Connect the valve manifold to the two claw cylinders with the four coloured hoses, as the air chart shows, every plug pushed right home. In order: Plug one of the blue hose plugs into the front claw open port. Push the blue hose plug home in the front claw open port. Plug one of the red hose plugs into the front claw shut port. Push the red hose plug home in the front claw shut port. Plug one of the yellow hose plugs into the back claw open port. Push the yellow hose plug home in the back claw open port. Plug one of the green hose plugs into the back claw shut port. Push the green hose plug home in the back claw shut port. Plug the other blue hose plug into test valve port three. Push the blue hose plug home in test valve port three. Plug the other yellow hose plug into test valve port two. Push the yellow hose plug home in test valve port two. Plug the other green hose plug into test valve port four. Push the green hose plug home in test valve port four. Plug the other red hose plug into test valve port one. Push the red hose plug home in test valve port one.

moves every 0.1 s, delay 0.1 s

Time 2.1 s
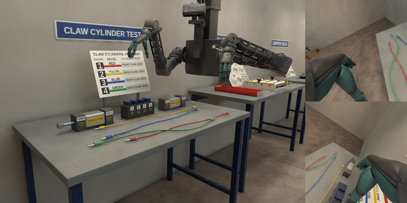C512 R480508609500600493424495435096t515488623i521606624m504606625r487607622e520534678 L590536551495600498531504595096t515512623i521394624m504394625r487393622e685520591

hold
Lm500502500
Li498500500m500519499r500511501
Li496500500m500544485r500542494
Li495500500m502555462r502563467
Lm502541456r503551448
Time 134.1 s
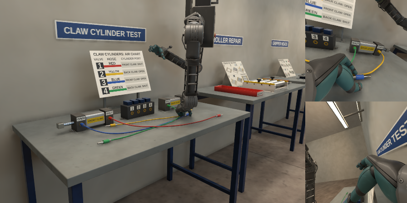C512 R510506688511542410429440464096t515488623i521606624m504606625r487607622e595536777 L556601609545570555577500436017t515475624i514430626m506457575r490460566e553481562

hold
hold
Li500502500
L501500500500501500500
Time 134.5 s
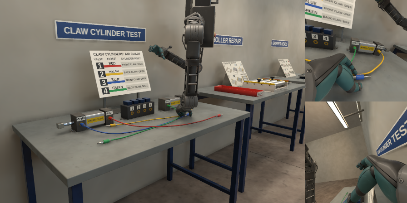C512 R510506688511542410429440464096t515488623i521606624m504606625r487607622e595536777 L556601609545570555577500436017t515475624i515431625m506457575r490460566e554481562

L502501501499505500500
L502502502499509499500
L501503502500507499500
L500500500500499500500
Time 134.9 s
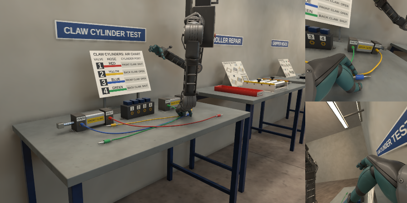C512 R510506688511542410429440464096t515488623i521606624m504606625r487607622e595536777 L556601609550571551572500430016t515475624i515432625m506457575r490460566e552481563

Lr500499500
Li500501500
hold
hold
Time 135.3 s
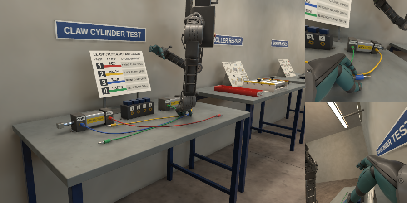C512 R510506688511542410429440464096t515488623i521606624m504606625r487607622e595536777 L556601609548571552573500432016t515475624i515432625m506457575r490459566e553481563

hold
L501501501500502499500t500497500i500505499
L501501502500503499500t500496500i500505500
L501501502t500496500
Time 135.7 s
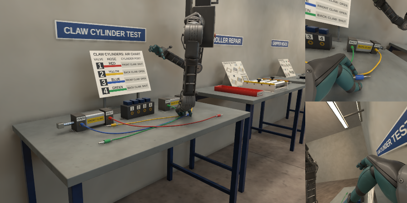C512 R510506688511542410429440464096t515488623i521606624m504606625r487607622e595536777 L556601609549571551572500430014t515474624i515433625m506457575r490459566e553481563

Lt500496500i501505500r500500501
L502501501t500496500i501506500
Li501507499
Lt500496500i501507499
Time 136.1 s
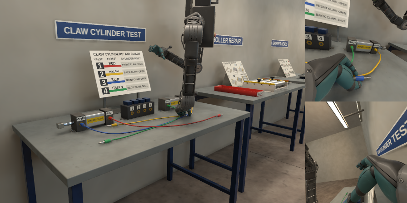C512 R510506688511542410429440464096t515488623i521606624m504606625r487607622e595536777 L556601609550571550571500430007t515469624i516436626m506457575r490460566e552481563

Li500508499
Lt499496500
Lt500494498i501509497m500500499
Lt502481494i504521492m500500497r500500497
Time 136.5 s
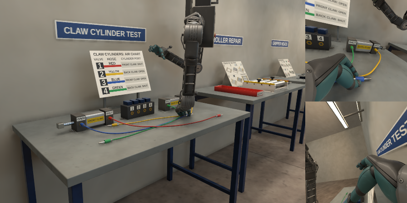C512 R510506688511542410429440464096t515488623i521606624m504606625r487607622e595536777 L556601610550571551571500430004t515467625i515439626m506457575r490460566e552481563

Lt503471488i506531486
Lt504469486i506532484m500500497r500500497
Lm500500497r500500497
Lm500500497
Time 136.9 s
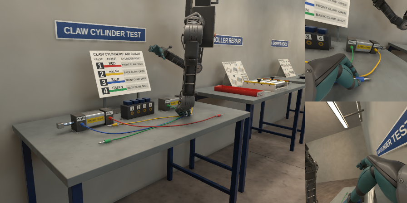C512 R510506688511542410429440464096t515488623i521606624m504606625r487607622e595536777 L556601610550570551571500430000t515464624i516442626m507456571r490460562e552481563

L501500500i506531484m500500497r500500497
L501499500t503473488i505528486r500500499
Lt501487495i502514494m500500502r500500502
Lt500504500i500497499m500499504r500500505
